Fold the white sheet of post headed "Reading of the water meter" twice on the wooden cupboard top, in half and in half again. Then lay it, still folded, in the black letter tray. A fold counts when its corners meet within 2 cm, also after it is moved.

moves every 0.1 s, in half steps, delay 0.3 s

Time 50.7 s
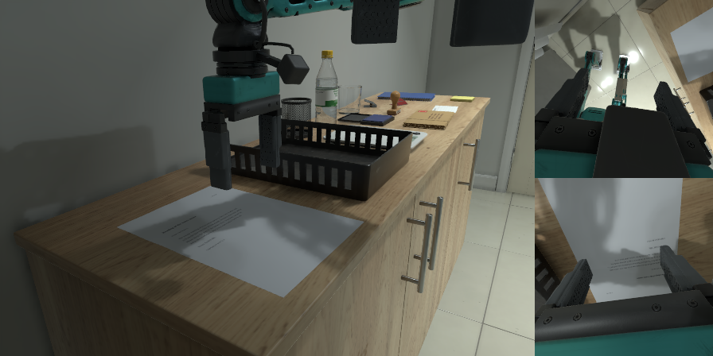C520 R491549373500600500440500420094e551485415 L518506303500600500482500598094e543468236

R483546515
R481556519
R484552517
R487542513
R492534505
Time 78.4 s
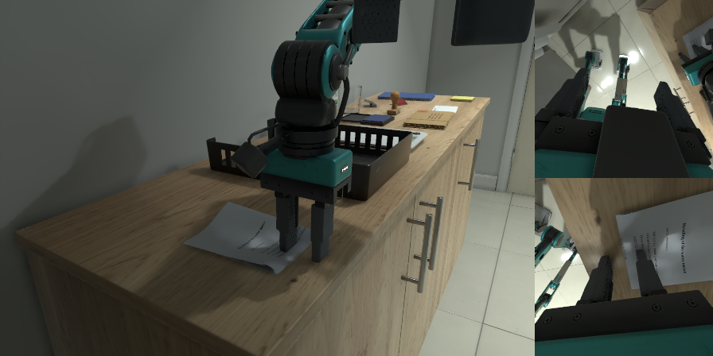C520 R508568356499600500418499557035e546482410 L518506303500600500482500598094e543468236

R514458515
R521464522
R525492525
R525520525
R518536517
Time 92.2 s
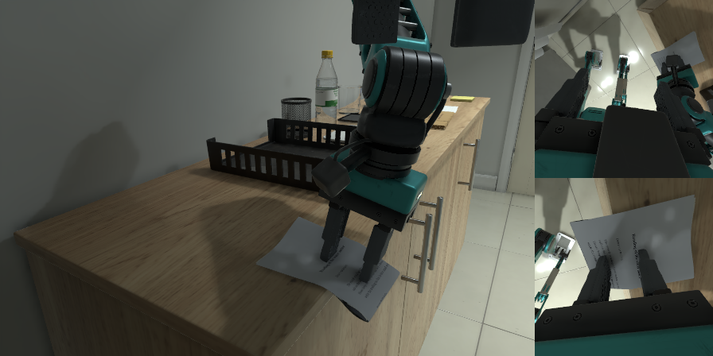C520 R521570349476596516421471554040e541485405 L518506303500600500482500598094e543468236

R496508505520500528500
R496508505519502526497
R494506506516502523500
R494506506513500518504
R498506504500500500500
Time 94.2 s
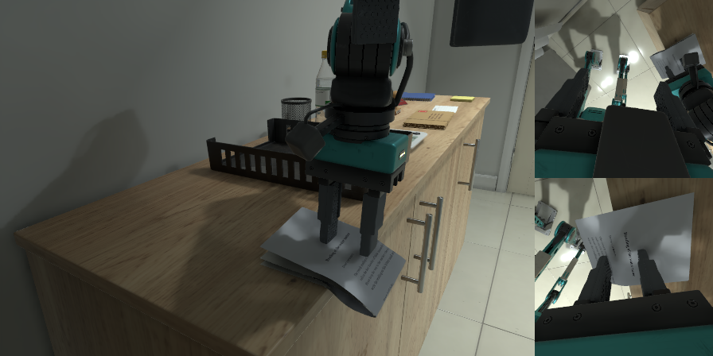C520 R521560349499600500418499557039e548478413 L518506303500600500482500598094e543468236

hold
hold
hold
hold
hold
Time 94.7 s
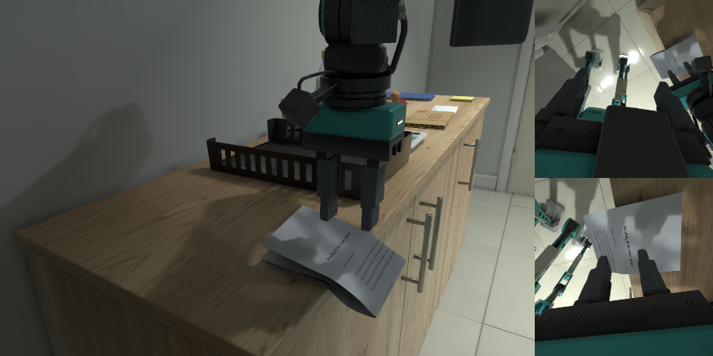C520 R520555349500600500418500557039e548477413 L518506303500600500482500598094e543468236

hold
hold
hold
hold
hold
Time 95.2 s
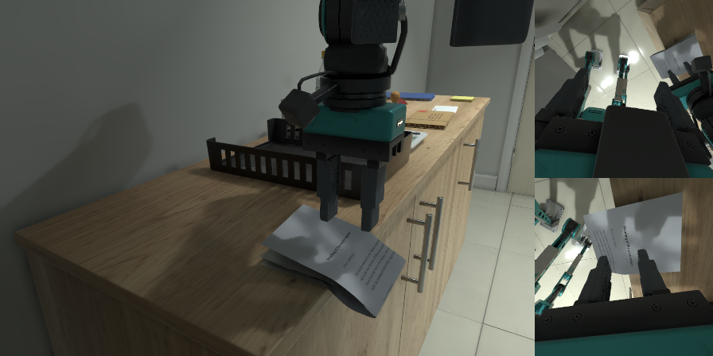C520 R520555349500600500418500557039e548477413 L518506303500600500482500598094e543468236

R514504489506500510540
R528508480513500518540e479502482
R522512486515500521540e475504475
R507514496515500524540e476506473
R502520499515500524537
R502522499514500519500
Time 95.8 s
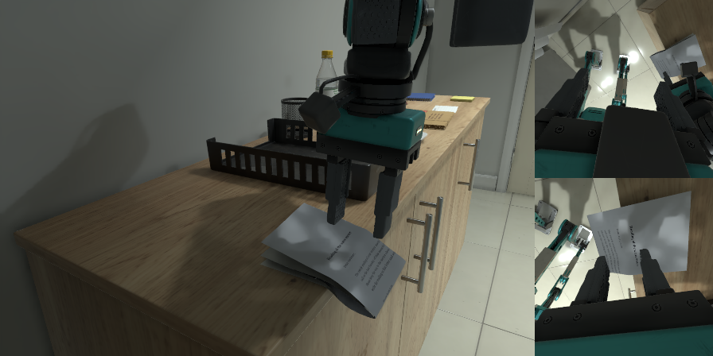C520 R524556347491599507418489556053e545478410 L518506303500600500482500598094e543468236

R500522500509500511500
R498522501
R497526502
R495528503
R495530503
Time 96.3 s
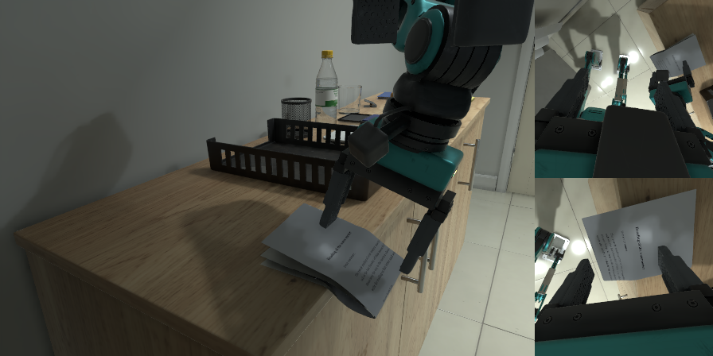C520 R524562346475595518422469554094e540482404 L518506303500600500482500598094e543468236

R496528505
R495524503
R497520502
R498516501
R498512501499500503490
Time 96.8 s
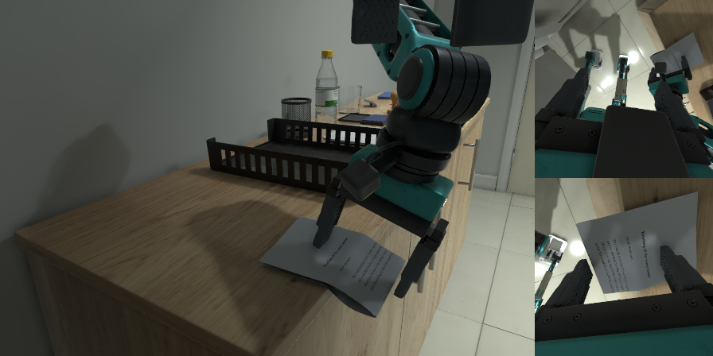C520 R523570347475595518422469554094e540485403 L518506303500600500482500598094e543468236

R497506502502500503500
R494504506503500505480
R493506507504500507500
R493506507506500506490
R493506507506500506490
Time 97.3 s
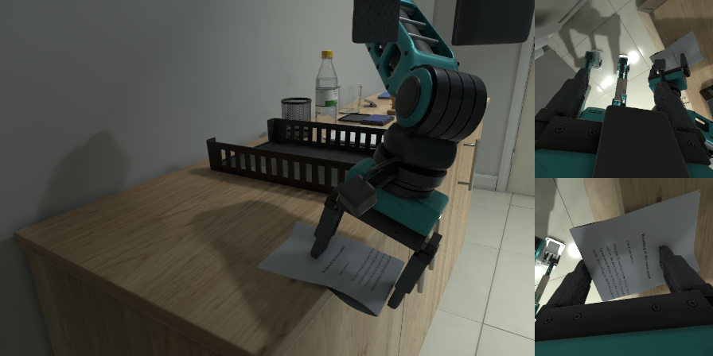C520 R521572348471594519423465554079e539486402 L518506303500600500482500598094e543468236

R494506506506500506490
R493506507503500505490
R494504509503498505490
R495504508505500504490
R494504506505500504500
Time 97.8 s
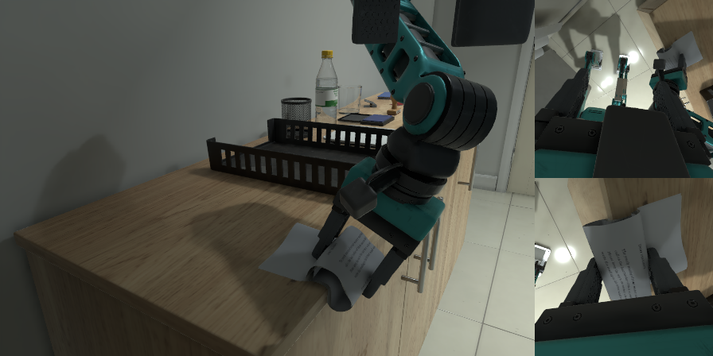C520 R519572349464590525427456552058e538488401 L518506303500600500482500598094e543469236

hold
R499506503499500498497
hold
R501506502501500497500
hold
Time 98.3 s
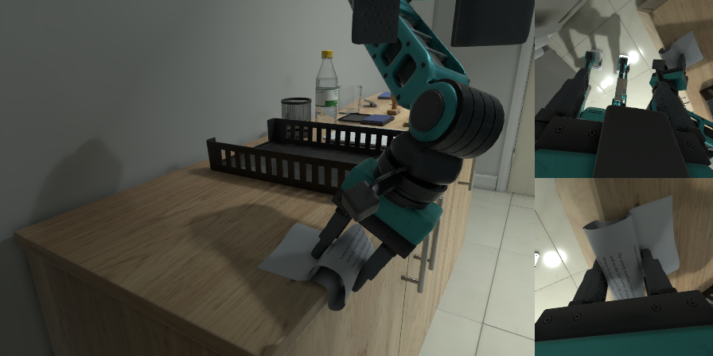C520 R518571351459587528429451550045e538488400 L518506303500600500482500598094e543468236

hold
R500500500500500500500
hold
hold
hold
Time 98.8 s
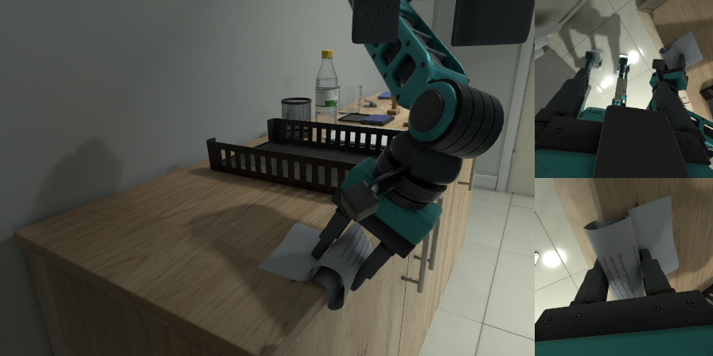C520 R518571351459587528429450550045e538488400 L518506303500600500482500598094e543468236

hold
R503504498497500495514
R510508494494500490528
R514510492492500486500
R515510491491500485538
R512506493488500481500
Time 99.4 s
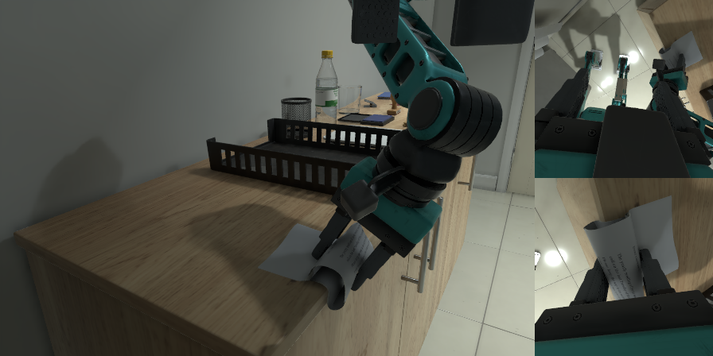C520 R518571350462589526427454551049e538488400 L518506303500600500482500598094e543468236

R507504496486500481527
R496500505485500479500
R486496511485500476500
R479494515484500475500
R476494518484502475500
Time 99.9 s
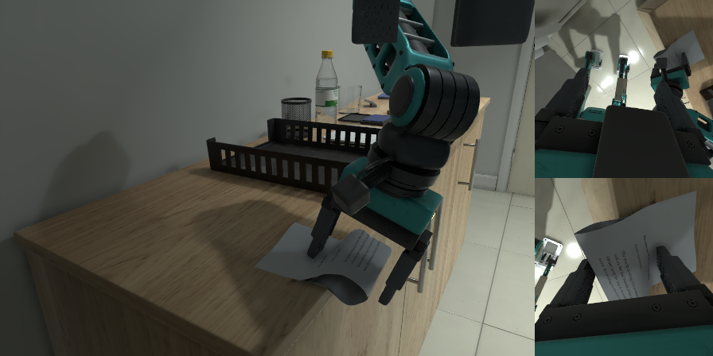C520 R520572349477596516421472555094e541485405 L518506303500600500482500598094e543469236

R479494515485502479500
R486492511488500484500
R494484506492500486500
R500474500494500490494
R503460498
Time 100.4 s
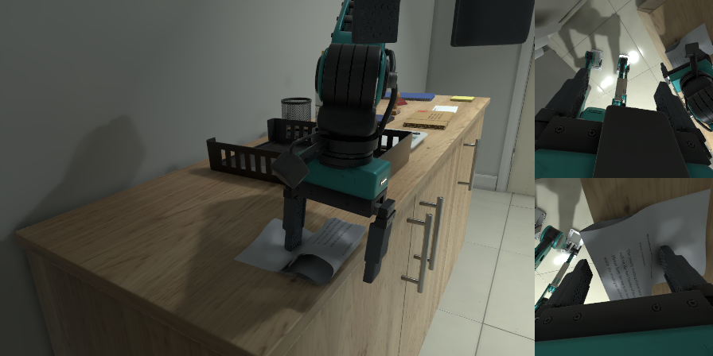C520 R515569352496600503418495557094e546481410 L518506303500600500482500598094e543469236

R507450496499500498486
R513444490
R514446489e504474507
R510466494e501480502
Re500494500
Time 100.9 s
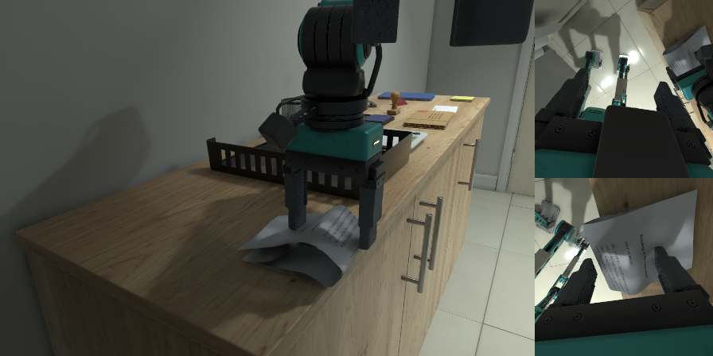C520 R517556351500600500418500557080e548478413 L518506303500600500482500598094e543468236

hold
hold
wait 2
R498510501500500500514
R495520503
R493530504
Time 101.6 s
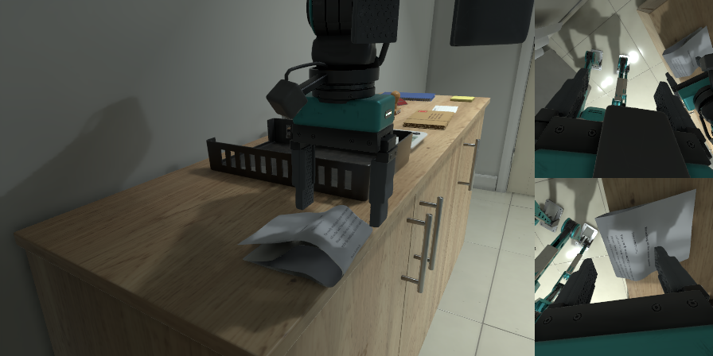C520 R518553351500600500418500557080e548475413 L518506303500600500482500598094e543469236

R492538505
R493542504
R495544503
R497538502
R497528502
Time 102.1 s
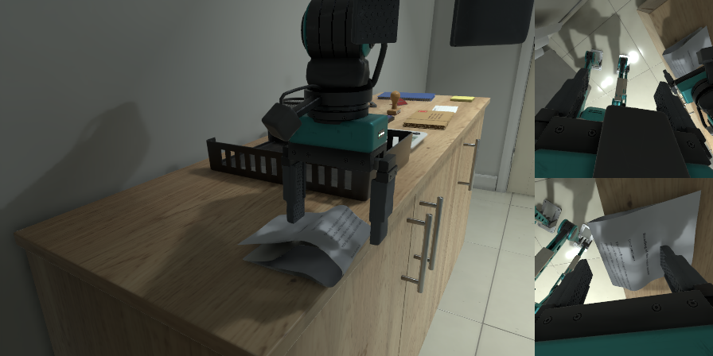C520 R516562352501600500418500557094e547478412 L518506303500600500482500598094e543469236

R497518502
R495510503
R484506512
R473506521
R465504527
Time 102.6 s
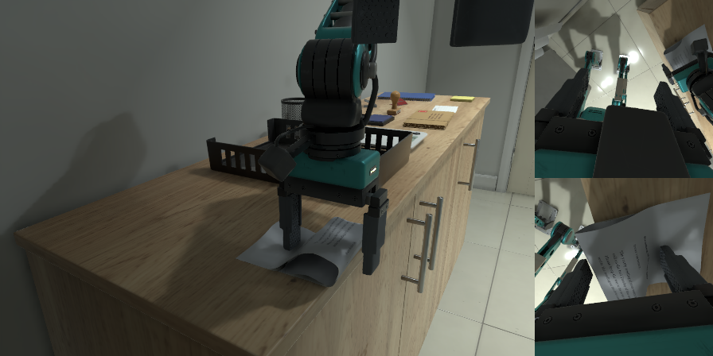C520 R515569352500600500418500557094e546481410 L518506303500600500482500598094e543469236

R461504529
R466504526
R475504520
R486496511
R496486505
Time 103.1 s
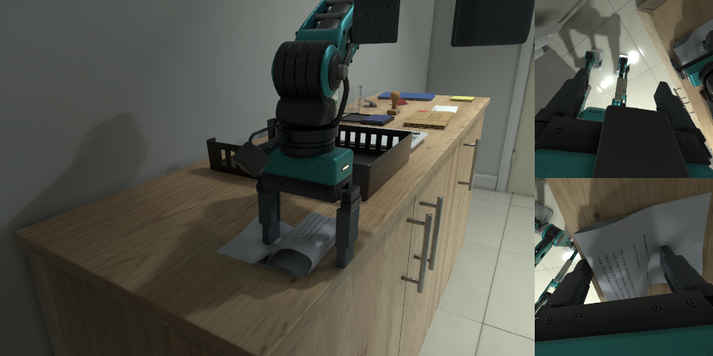C520 R506569358500600500418499557094e546481411 L518506303500600500482500598094e543469236

R500464500
R505444497500498500500
R504436495500486500500e508472509
R504440495500468500486
R506460494500436500500
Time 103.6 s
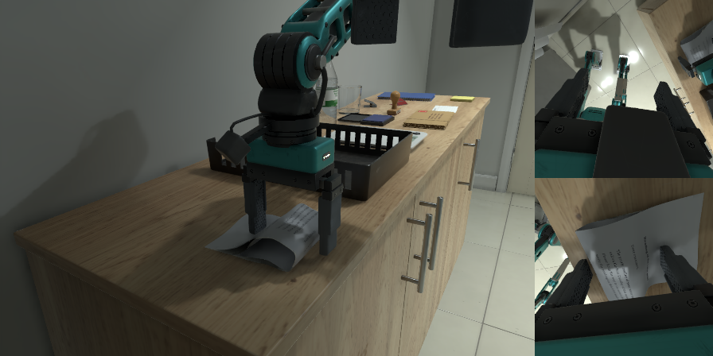C520 R505561360500600500418500557094e548478412 L518506303500600500482500598094e543469236

R507480493499408498474
R510492494499398498500
R510498494500394500500e498496501
R508504495500394500500e496496498
R506506494500398500500e497500499
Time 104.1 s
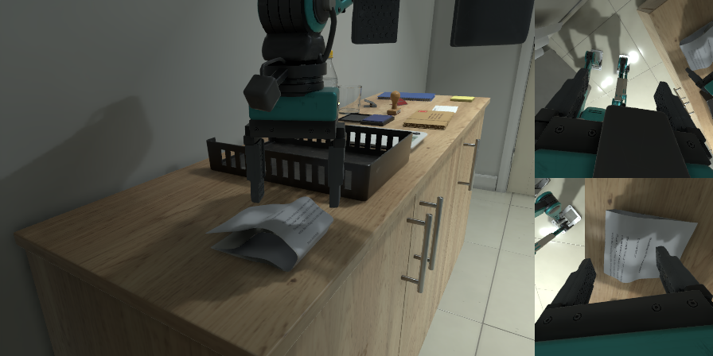C520 R506552358500600500400500504075e549475414 L518506303500600500482500598094e543469236

R504516495500414500500e496502498
R505528497500436500500
R507538496500466500500
R508542495
R508542495
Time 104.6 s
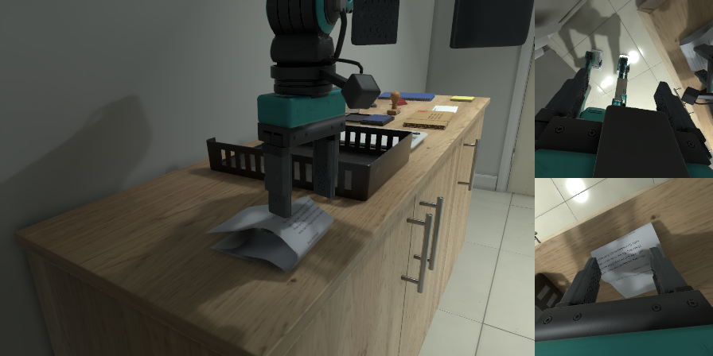C520 R508554357500600500435500424068e548475413 L518506303500600500482500598094e543468236

R508542495500500500500
R505536497
R502528499
R502522499
R500516500
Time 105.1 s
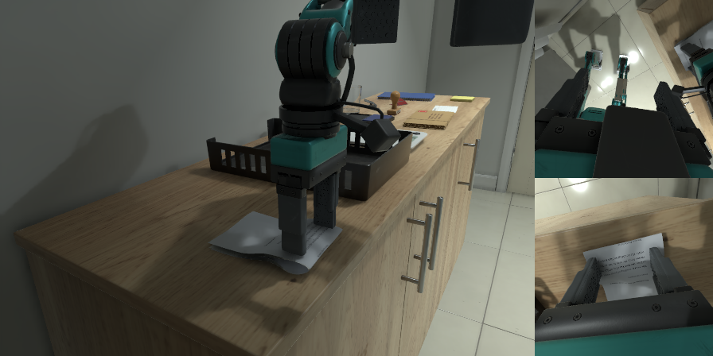C520 R511566355500600500443500418068e546479411 L518506303500600500482500598094e543468236

R500512500
hold
R500502500
R499488503
R496470505
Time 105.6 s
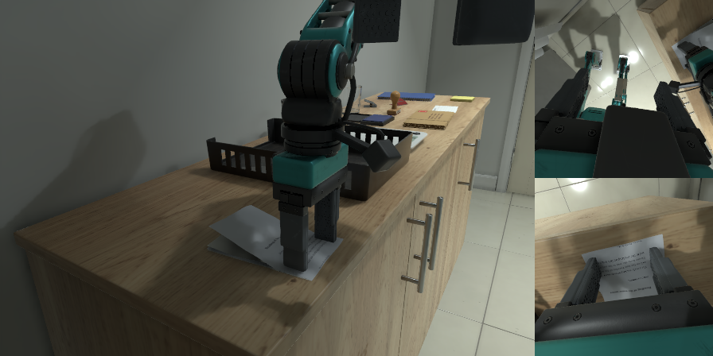C520 R511569355500600500443500418068e546480410 L519506303500600500482500598094e543468236

R492450505500502500500
R490440504500510500500e509474511
R493438504500526500504e508474509
R499450503500562500500e510482508
R502466499500594500508e506492506
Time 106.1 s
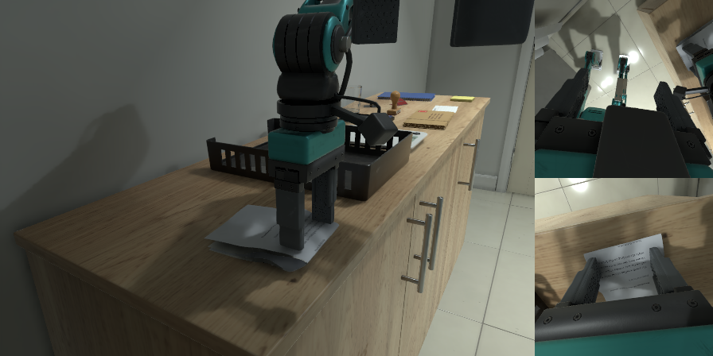C520 R509559356500600500440500420068e548476413 L518506303500600500482500598094e543468236

R502484496500606500500e503496501
R505496497500610500500
R505498497500610500500
R505500497500604500500
R505502497500584500500
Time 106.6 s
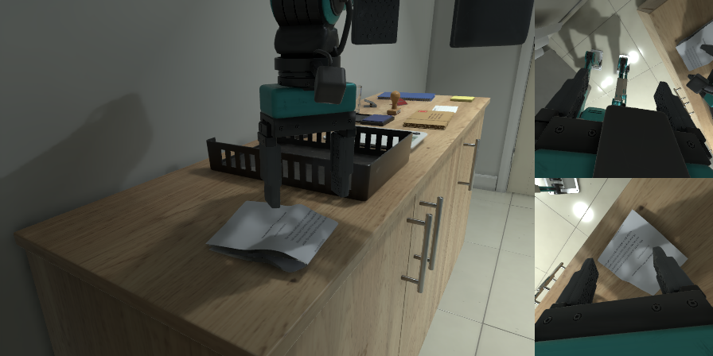C520 R510550356500600500400500501076e549474414 L518506303500600500482500598094e543469236

R503500498500562500500
R500500500500534500500
hold
R500500500500502500500
hold
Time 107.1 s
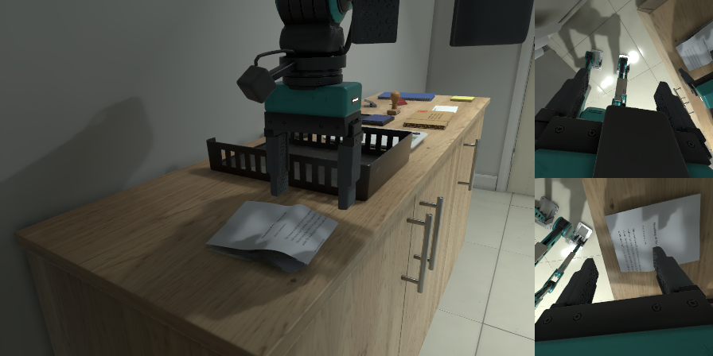C520 R510550355500600500418500557076e550475414 L518506303500600500482500598094e543468236

hold
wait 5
R481500519500500500460e499494503
R460504539500500500460e504496502
R450508557500500500460e506500506
R449510565500500500460
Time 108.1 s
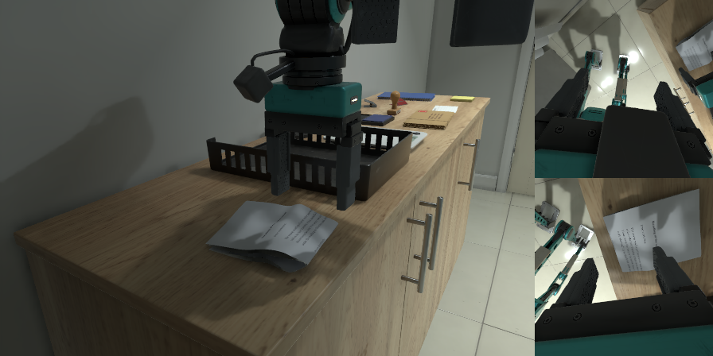C520 R509550357500600500418500557076e550474414 L518506303500600500482500598094e543468236

R448514568500500500465
R454524562
R469536541
R485544521
R494550509
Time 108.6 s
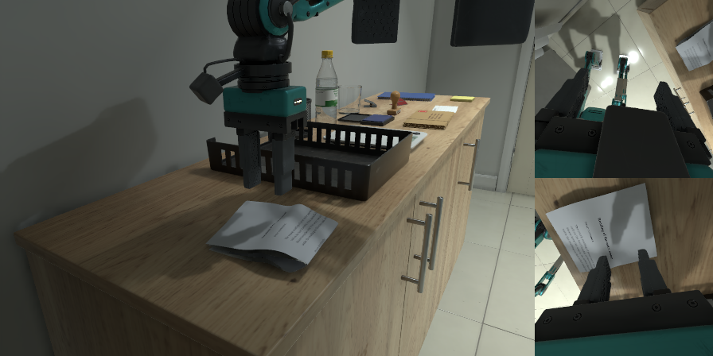C520 R495554374501600500418501557031e551476415 L518506303500600500482500598094e543468236

R497552502
R500546500
R500534500
R500518500
hold
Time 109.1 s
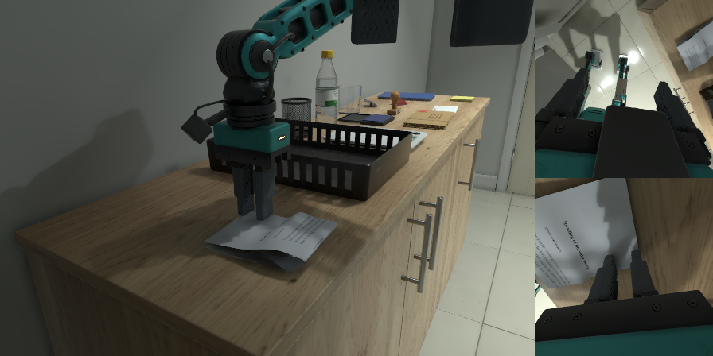C520 R493568377500600500418500557023e548480413 L518506303500600500482500598094e543468236

R501500502
R501486502
R500468500
R502452499e508478509
R503444493e508472509
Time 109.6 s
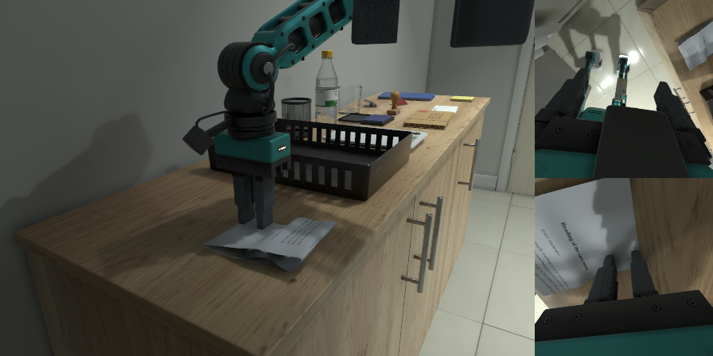C520 R493567377500600500418500557023e548481413 L518507303500600500482500598094e543469236

R508446483500500500540e506480506
R523458462500500500540
R540474442500500500540
R544488438500500500540
R541500444500500500540
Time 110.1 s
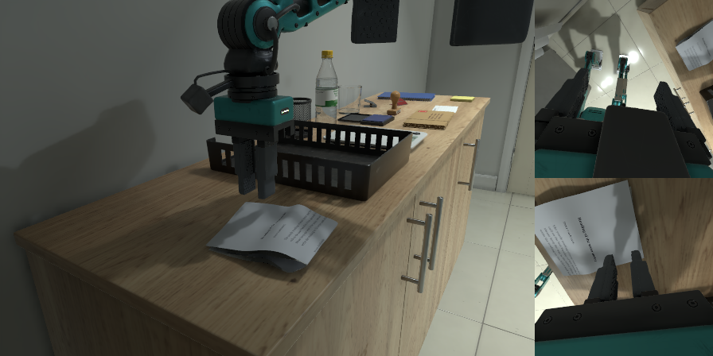C520 R495554373500600500418500557023e551475415 L518506303500600500482500598094e543468236

R531504459499500498540
R519504477499500498540
R508504490500500500535
R501502497500500500500
R500500500
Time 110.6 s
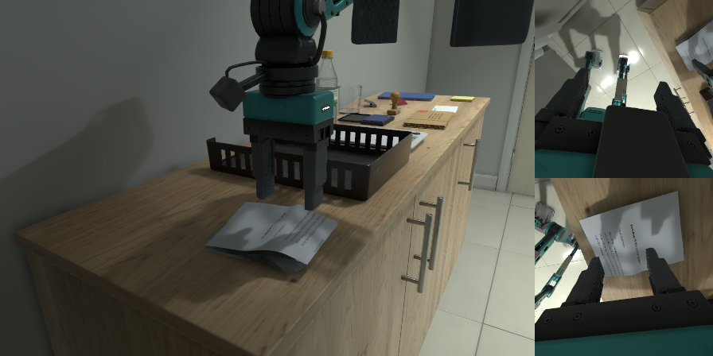C520 R505553360500600500418500557068e549475414 L518506303500600500482500598094e543468236

hold
R499500503500498500478
R492502510500492500500
R486502516500488500460
R483506515500490500500
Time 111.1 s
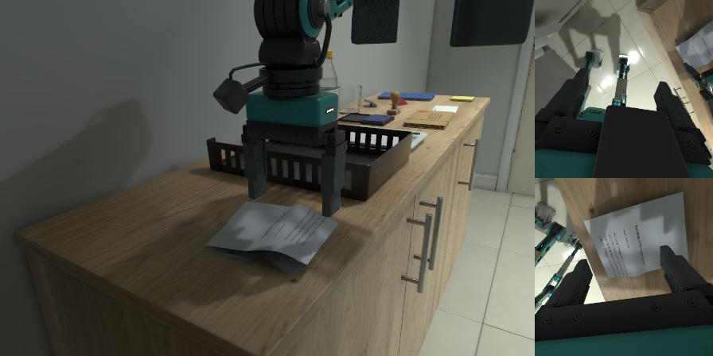C520 R505554360500600500418500557094e549475414 L518506303500600500482500598094e543468236

R483510511500496500461
R485516509
R486522508
R492530503
R498536501
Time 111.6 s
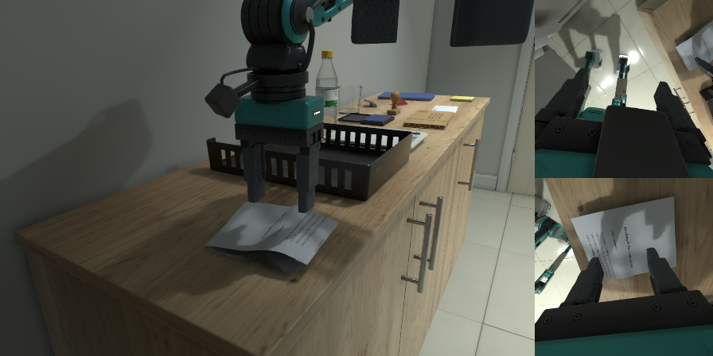C520 R500557363500600500414500551048e549476413 L518506303500600500482500598094e543468236

R500538500
R500538500
R500530500e493506493
R501520502e494500494
R500512500
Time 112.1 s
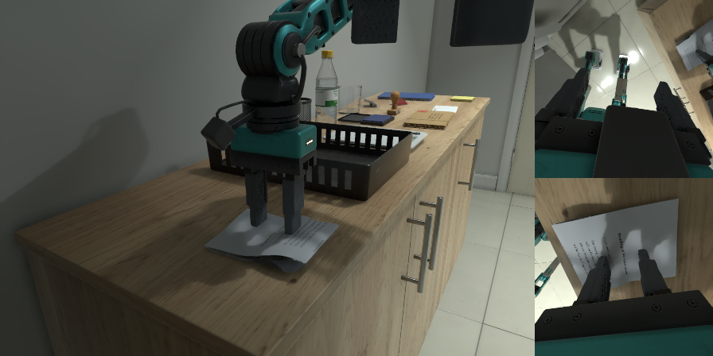C520 R500566364500600500414500551040e547480411 L518506303500600500482500598094e543468236

R502508499
R514504489500502500500
R530504479
R545504470500504500500
R555504463500506500500
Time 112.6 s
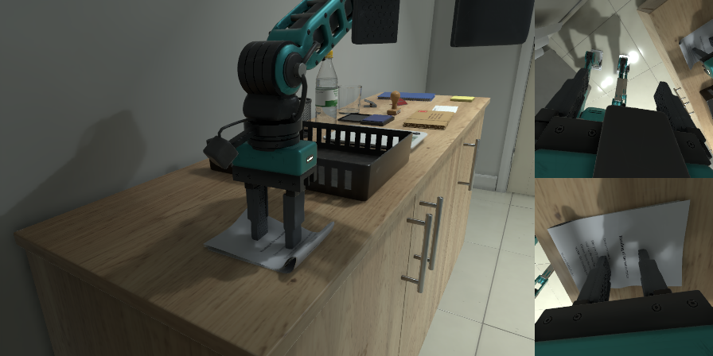C520 R501568363500600500414500552040e546480410 L518506303500600500482500598094e543468236

R558504461500506500500
R558504461499506498500
R550504467501504497500
R539504476503504501500
R527506486510502513500
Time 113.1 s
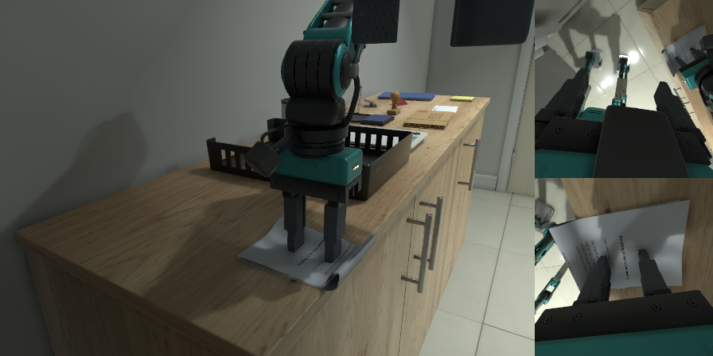C520 R516569352500600499417500556040e546481411 L518506303500600500482500598094e543468236

R515508493516500523500
R507510496520500528500
R503510498521500530500e475512471
R503510501521500530500e473512467
R501508502521500530496
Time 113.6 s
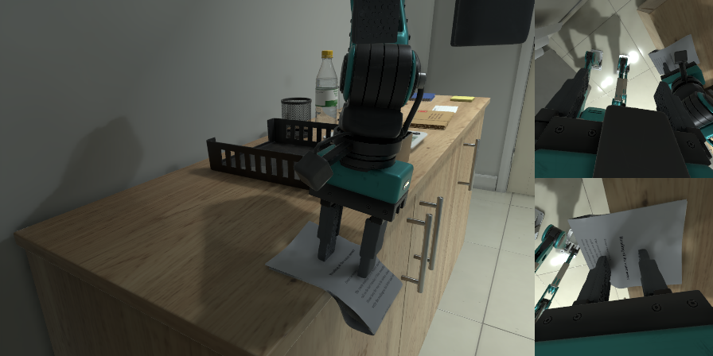C520 R520570349485598511419481556041e543483408 L518506303500600500482500598094e543468236

R499508503521500530500
R497506502520500528493
R497506502519500526500
R498508504519500526500
R496506505519500526500
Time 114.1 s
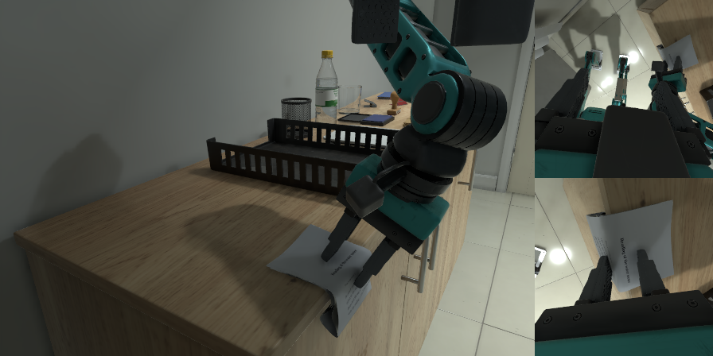C520 R520571350458586529429449549034e536488398 L518506303500600500482500598094e543468236

R495506503518500524514
R500510500509500515500
R505516497503500505529
R508516495
R510516494499500498530
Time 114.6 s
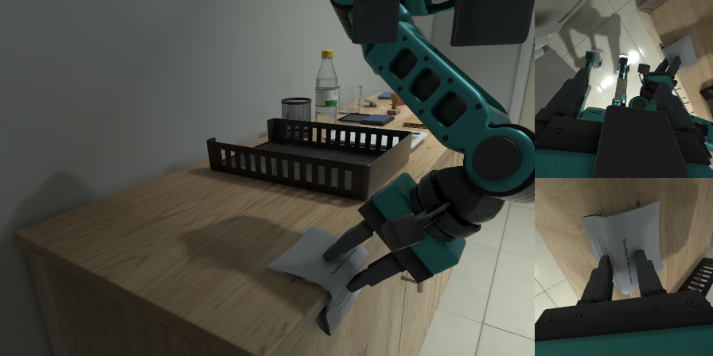C520 R519572350441570541443428540039e533496388 L518506303500600500482500598094e543469236

R508514495
R510514494500500500528
R510514494
R508512495
R505506497
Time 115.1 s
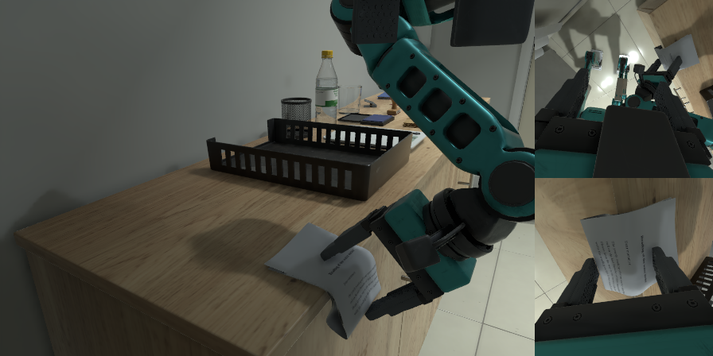C520 R522576348441569541443428540084e533500385 L518506303500600500482500598094e543469236

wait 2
R502504499
hold
R500504500
R493504504
R486504511
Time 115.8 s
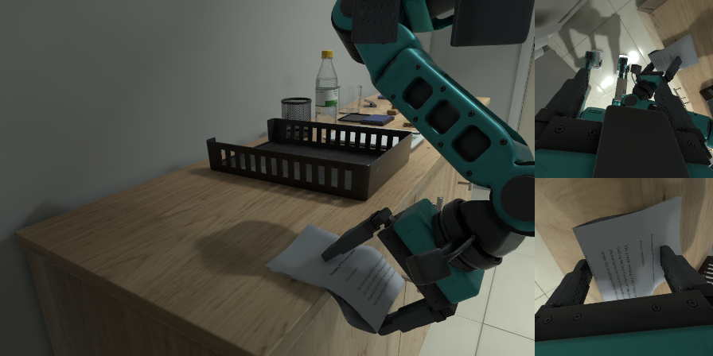C520 R523577347440569541444427539094e533501383 L518506303500600500482500598094e543469236

R477504516
R476502518
R482500513
R491494508
R496482505
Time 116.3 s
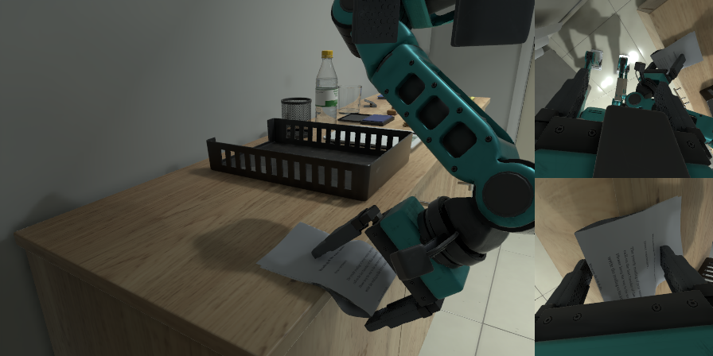C520 R519577350440569541444427539094e533499386 L518506303500600500482500598094e543469236

R498470501
R499464498
R500464500
R500468500
R500474500
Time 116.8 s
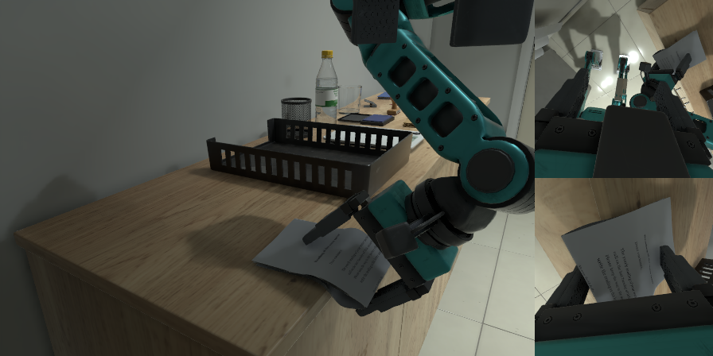C520 R517570351441569541443428540094e533495389 L518506303500600500482500598094e543469236

R500486500e497488499
hold
hold
hold
R493506504500500500494
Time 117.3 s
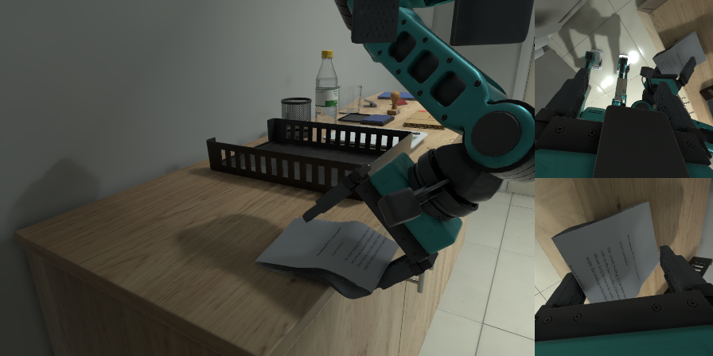C520 R517566351441569541443428540094e533491391 L518506303500600500482500598094e543468236

R488510507500500500486
R492504505
R497494502500500500486
R502482499
R503472498500500500493
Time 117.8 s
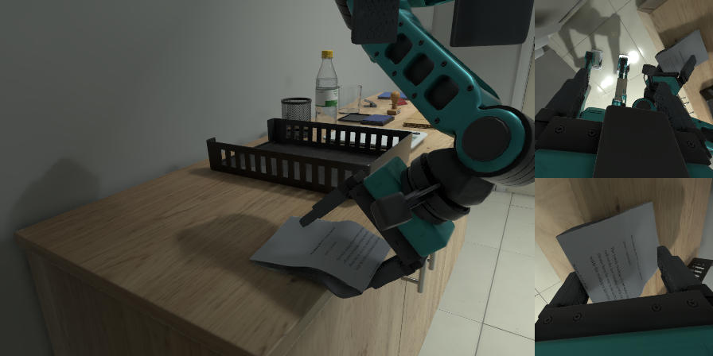C520 R516567352441569541443428540080e533491391 L518506303500600500482500598094e543468236

R500466500
R497464502500500500494
R492464505
R488466507500500500494
R488470507
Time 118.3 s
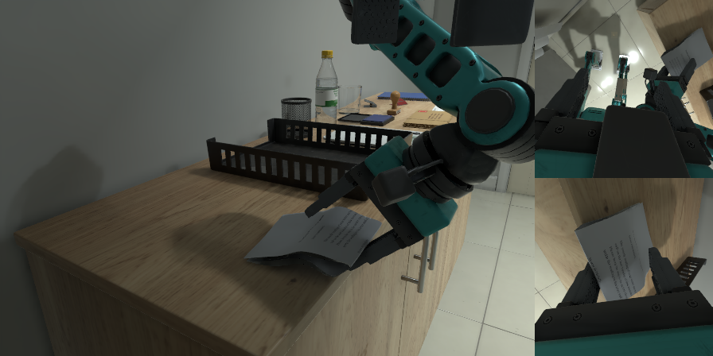C520 R516559352441570541443428540060e534487394 L518506303500600500482500598094e543468236

R491476508500500500489
R494484506
R497492502502500499483
R499500498
R501504497500500500490
